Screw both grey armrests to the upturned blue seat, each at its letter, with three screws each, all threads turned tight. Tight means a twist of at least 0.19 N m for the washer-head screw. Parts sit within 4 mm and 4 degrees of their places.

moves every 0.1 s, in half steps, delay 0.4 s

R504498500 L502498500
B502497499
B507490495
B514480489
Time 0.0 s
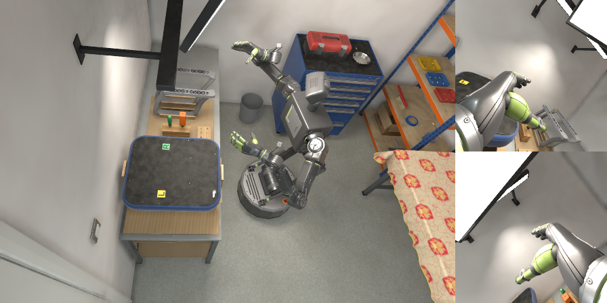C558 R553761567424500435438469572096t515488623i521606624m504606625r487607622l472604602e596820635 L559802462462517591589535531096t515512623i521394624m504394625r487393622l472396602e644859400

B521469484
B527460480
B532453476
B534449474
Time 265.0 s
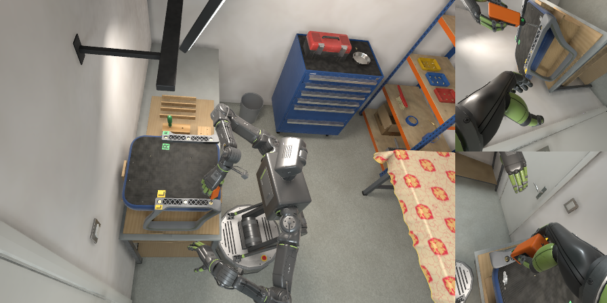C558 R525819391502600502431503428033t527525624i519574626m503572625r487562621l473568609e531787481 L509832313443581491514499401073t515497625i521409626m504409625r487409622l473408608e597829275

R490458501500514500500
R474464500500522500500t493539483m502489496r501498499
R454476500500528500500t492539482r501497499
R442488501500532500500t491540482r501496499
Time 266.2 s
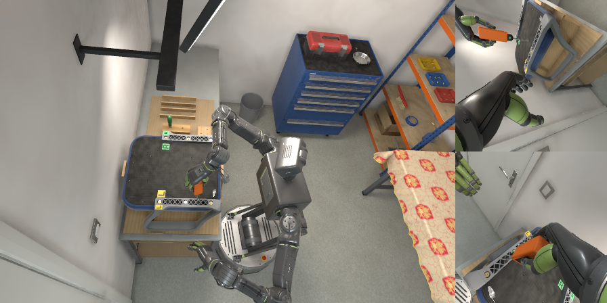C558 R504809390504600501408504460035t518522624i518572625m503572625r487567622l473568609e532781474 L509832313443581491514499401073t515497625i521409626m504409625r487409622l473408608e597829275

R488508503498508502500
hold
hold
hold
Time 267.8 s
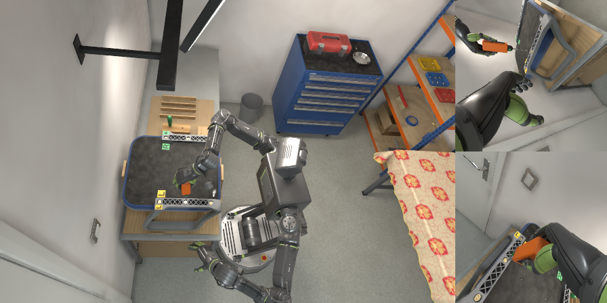C558 R492812390504600499402503481036t513521624i520571626m503572625r487569622l473568609e531781467 L509832313443581491514499401073t515497625i521409626m504409625r487409622l473408608e597829275

R502506504
R502510504
R502516502
R502520502t503544482i501476492
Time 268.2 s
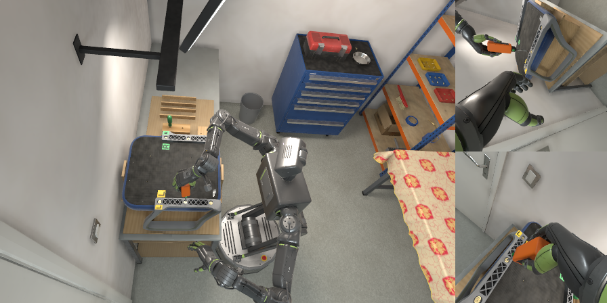C558 R492816389504600500402503481036t513521624i520571626m503572625r487569622l473568609e530783468 L508832313443581491514499401073t515497625i521409626m504409625r487409622l473408608e597829275

hold
R502520504502502498500
R502520504
R502520504
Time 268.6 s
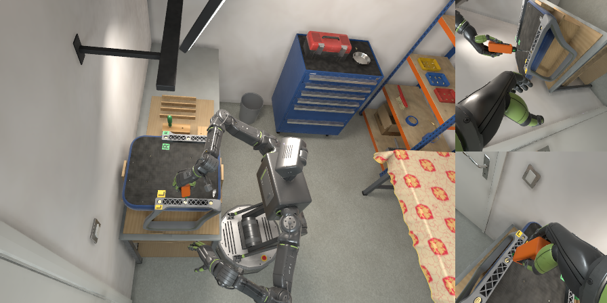C558 R492817389503600499402503481036t512521624i520570626m503573625r487569622l473568609e530784468 L509832313443581491514499401073t515497625i521409626m504409625r487409622l473408608e597829275

R502520504t507543482i498477492m500486496
R502520504
Rt509543482m500485496
R502520504
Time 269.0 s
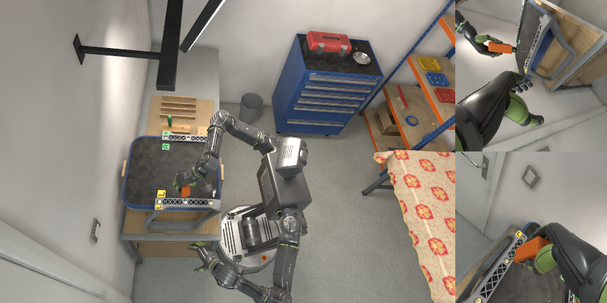C558 R492817389502600499402502482036t510521624i522570625m504574625r487566621l473568609e530784468 L509832313443581491514499401073t515497625i521409626m504409625r487409622l473408608e597829275

R502520504502502496500
R502520504
R502520504
Rt508543482i498475492
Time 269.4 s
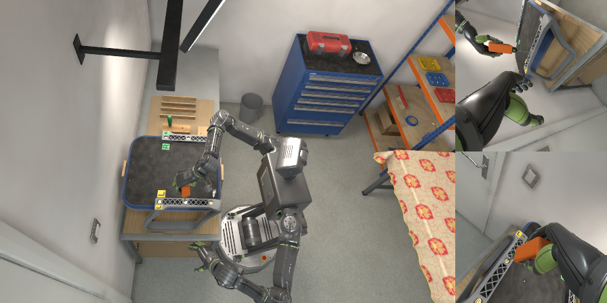C558 R491817389502600499402502482036t511521624i522570625m505574625r487566621l473568609e530784468 L509832313443581491514499401073t515497625i521409626m504409625r487409622l473408608e596829275

R504520504
Rt507544481m500486496r501496499
R502520504500502498500
Rt503543481i500474491r501498500
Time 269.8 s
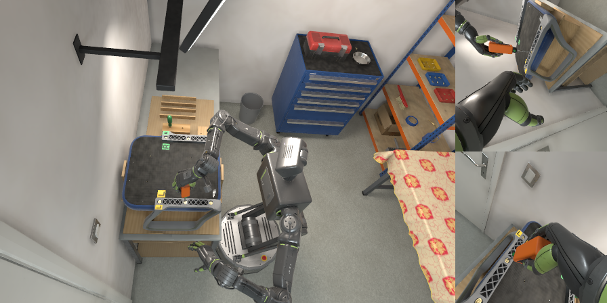C558 R491818389503600499401503483036t513521624i521571625m505574625r487565621l473568609e530784468 L509832313443581491514499401073t515497625i521409626m504409625r487409622l473408608e596829275

hold
R504520504
hold
R502520504502502498500t502542482i500473491r501498499
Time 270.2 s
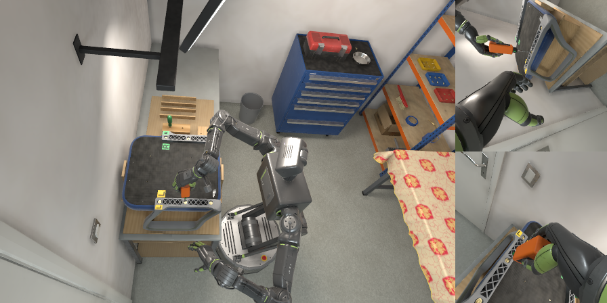C558 R491818389503600499401502483036t516522624i520572625m504573625r487564621l473568609e530784468 L509832313443581491514499401073t515497625i521409626m504409625r487409622l473408608e596829275

hold
R504520502
Ri500473491r501494498
hold
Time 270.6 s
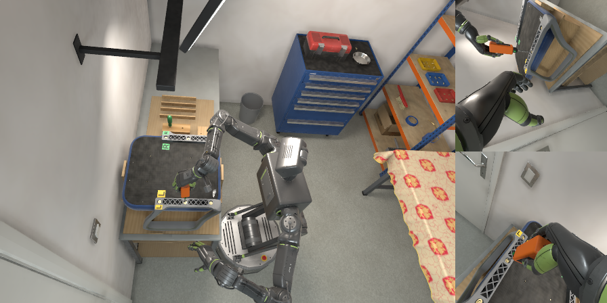C558 R491818389503600498401502484036t515522624i520572625m504574625r487565621l473568609e530784468 L509832313443581491514499401073t515497625i521409626m504409625r487409622l473408608e596829275

R502520504
hold
Rt506542482i499474492r501495499
R502520504502502498500
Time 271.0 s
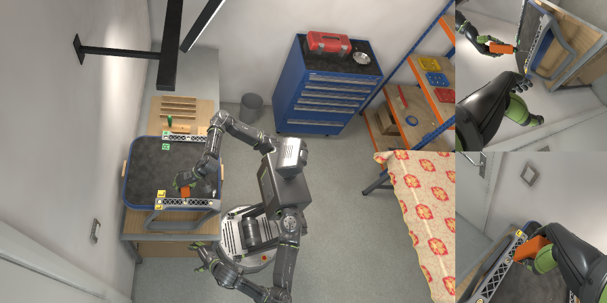C558 R492818389503600499401502485036t513522624i521572625m504574625r487566621l473568609e530784468 L509832313443581491514499401073t515497625i521409626m504409625r487409622l473408608e597829275

hold
Rr501497499
hold
hold
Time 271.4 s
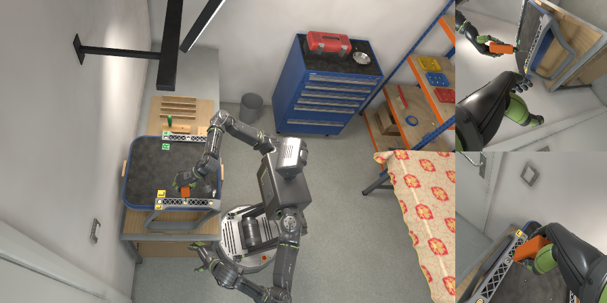C558 R492818389503600499401502485036t513522624i521572625m504574625r487565621l473568609e530784468 L509832313443581491514499401073t515497625i521409626m504409625r487409622l473408608e596829275

hold
hold
R504520502502502498500
hold
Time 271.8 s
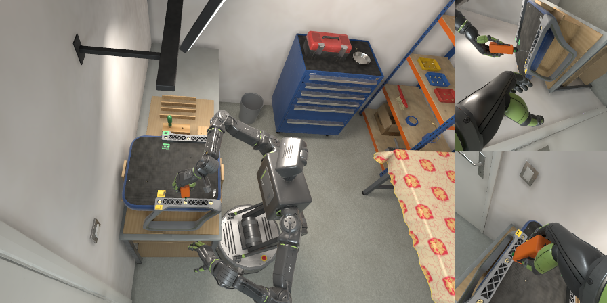C558 R491818389503600499401502486036t515522624i522572626m504574625r487565621l473568609e530784468 L509832313443581491514499401073t515497625i521409626m504409625r487409622l473408608e596829275

hold
R502520504
hold
hold
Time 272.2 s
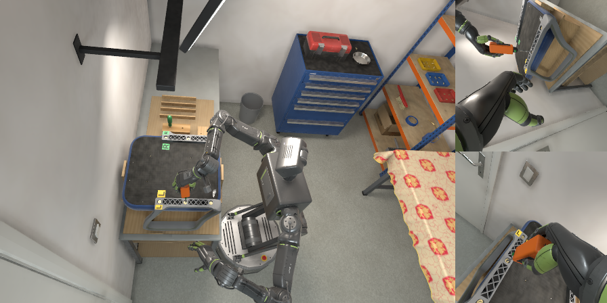C558 R491818389503600499401502486036t515522624i522572626m504574625r487565621l473568609e530784467 L509832313443581491514499401073t515497625i521409626m504409625r487409622l473408608e596829275

hold
R502520504502502498500
Re500500498
hold
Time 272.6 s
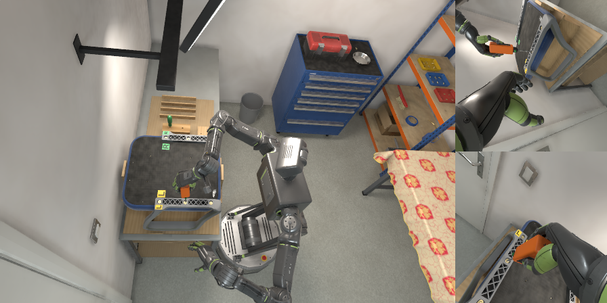C558 R491818389502600499401502487036t515522624i522572626m504574625r487565621l473568609e530784467 L509832313443581491514499401073t515497625i521409626m504409625r487409622l473408608e596829275

hold
hold
hold
hold
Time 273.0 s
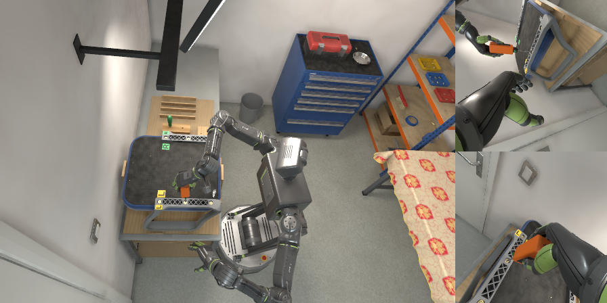C558 R491818389502600499401502488036t515522624i522572626m504574625r487565621l473568609e530783467 L509832313443581491514499401073t515497625i521409626m504409625r487409622l473408608e596830275

hold
hold
hold
R504520502502502498500
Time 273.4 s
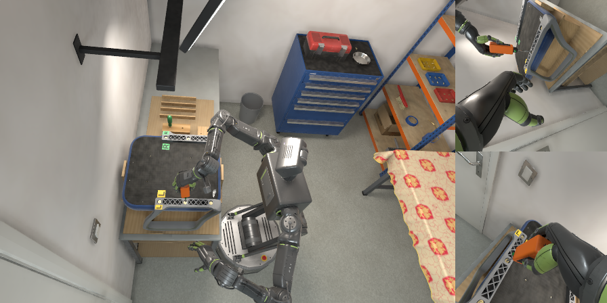C558 R491818389502600499401502488036t515522624i522572626m504574625r487565621l473568609e530783467 L509832313443581491514499401073t515497625i521409625m504409625r487409622l473408608e596830275

hold
hold
R502520504
hold
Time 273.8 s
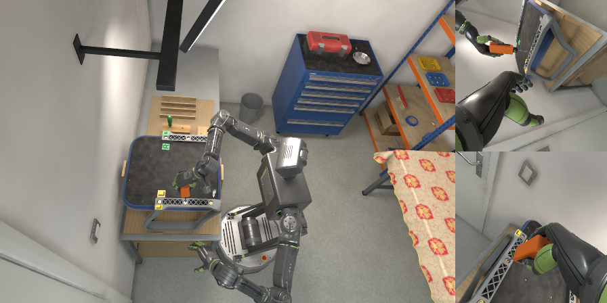C558 R491818389502600499401502488036t515522624i522572626m504574625r487565621l473568609e530783467 L509832313443581491514499401073t515497625i521409626m504409625r487409622l473408608e596830275

hold
hold
hold
hold
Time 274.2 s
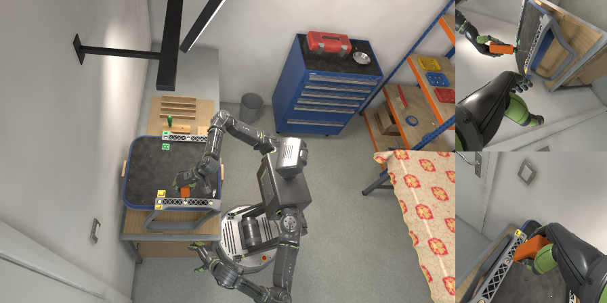C558 R491818389502600499401502489036t515522624i522572626m504574625r487565621l473568609e530783467 L509832313443581491514499401073t515497625i521409626m504409625r487409622l473408608e596830275

R504520502502502496500
hold
hold
R502520504
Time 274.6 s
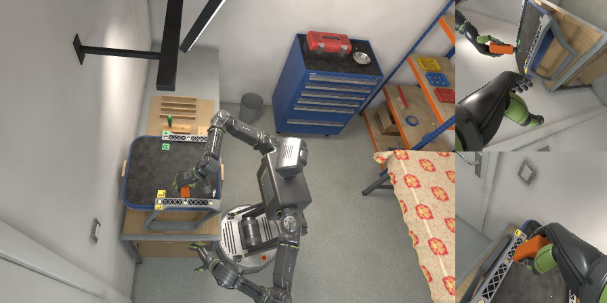C558 R491818389502600499401502489036t515522624i522572626m504574625r487565621l473568609e530783467 L509832313443581491514499401073t515497625i521409626m504409625r487409622l473408608e596830275

hold
hold
R504520504502502498500
hold
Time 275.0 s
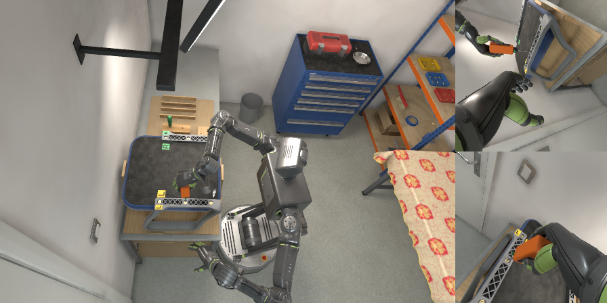C558 R491818389503600499401503490036t515522624i522572626m504574625r487565621l473568609e530783467 L509832313443581491514499401073t515497625i521409626m504409625r487409622l473408608e596830275

hold
hold
hold
R502518502
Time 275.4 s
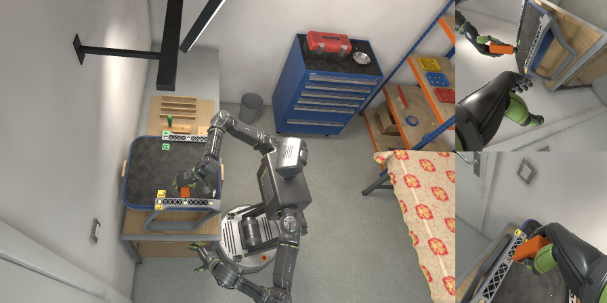C558 R491818389503600499401503490036t515522624i522572626m504574625r487565621l473568609e530783467 L509832313443581491514499401073t515497625i521409626m504409625r487409622l473408608e596830275

R502502502
R504486504
R506470503500494500500
R508464503500490502500
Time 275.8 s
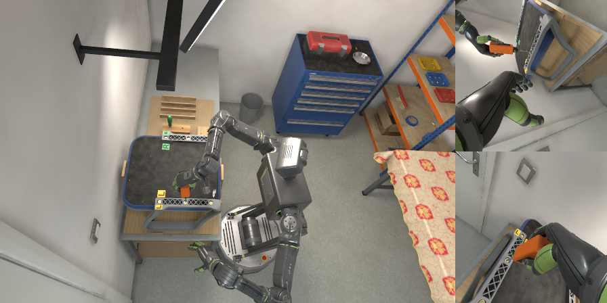C558 R492818389503600499400503491036t515522624i522572626m504574625r487565621l473568609e530783467 L509832313443581491514499401073t515497625i521409626m504409625r487409622l473408608e596830275

R508468503502488502500
R506476503502488502500
R502486500
hold
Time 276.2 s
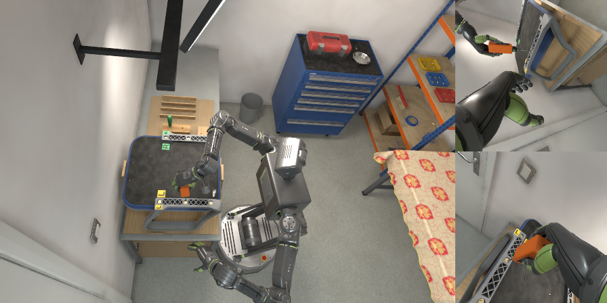C558 R491816389504600500401504489036t515522624i522572626m504574625r487565621l473568609e531782466 L508833313443582491514499401073t515497625i521409626m504409625r487409622l473408608e597830275

hold
hold
hold
hold
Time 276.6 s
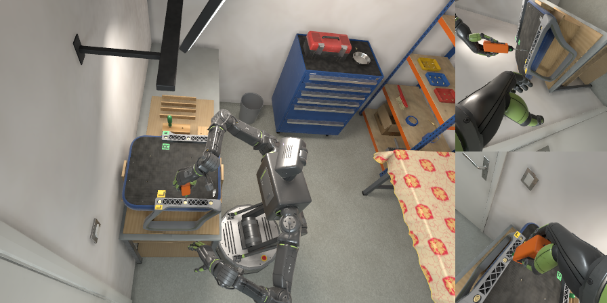C558 R492812389502600501402502481036t515522624i522572626m504574625r487565621l473568609e531781466 L509832313443581491514499401073t515497625i521409626m504409625r487409622l473408608e597829275

hold
hold
R502508500
R502516496
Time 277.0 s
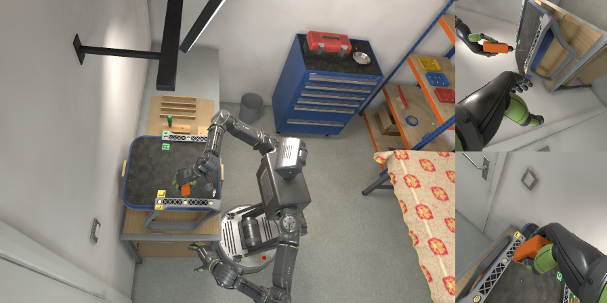C558 R492812389502600501402503481036t515522624i522572626m504574625r487565621l473568609e531781466 L509832313443581491514499401073t515497625i521409626m504409625r487409622l473408608e597829275

R502518496
R504512498
R504504502
hold
R502496504
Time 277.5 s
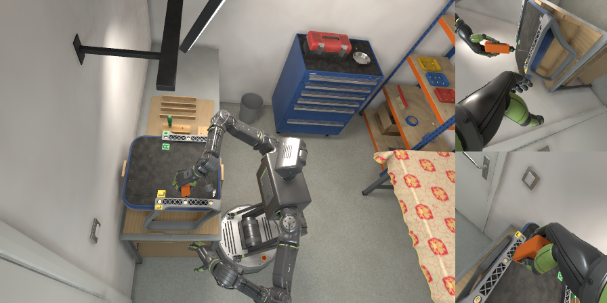C558 R492814388503600501402503482036t515522624i522572626m504574625r487565621l473568609e531782466 L509832313443581491514499401073t515497625i521409626m504409625r487409622l473408608e597829275

hold
hold
hold
hold
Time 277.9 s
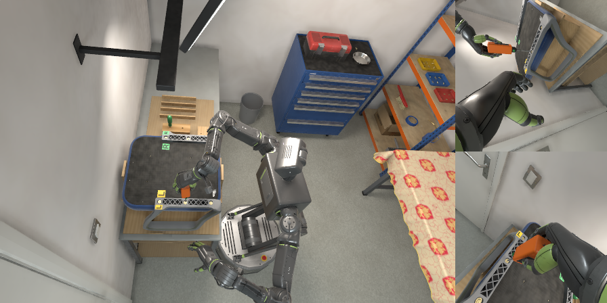C558 R492816388502600501402503482036t515522624i522572626m504574625r487565621l473568609e530783466 L509832313443581491514499401073t515497625i521409626m504409625r487409622l473408608e597829275

R504498502
R504500502
R502502502
R502504504
R502504504
R502502504
R504502502
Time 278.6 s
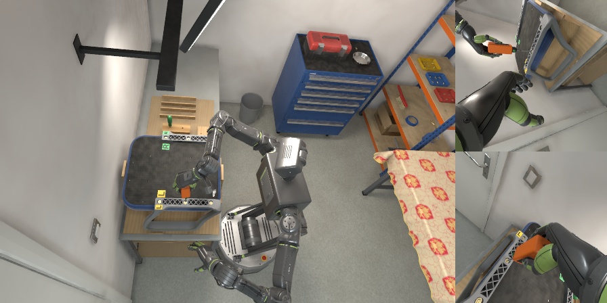C558 R492817388502600501402503482036t515522624i522572626m504574625r487565621l473568609e530783466 L509832313443581491514499401073t515497625i521409626m504409625r487409622l473408608e597829275

R504504502
R504508502e500498498
R502512502
R502512504
